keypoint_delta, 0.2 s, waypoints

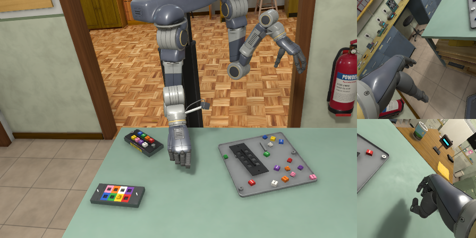R -58 712 787, -1 100 -1, 6 -1 -100, 9, tips 17 30 106, 18 64 108, 7 43 74, -10 40 66, -22 39 60. L 419 637 1274, 0 100 0, -73 0 69, 96, tips 15 12 123, 21 -106 124, 4 -106 125, -13 -107 122, -28 -104 102. Base. Camera 775, -7 55 83, 99 12 0

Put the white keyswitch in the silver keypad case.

R555500520499500505505500496t500500500i500500500m500500500r500500499l500500500 L500500500500500500500500500 B500500500
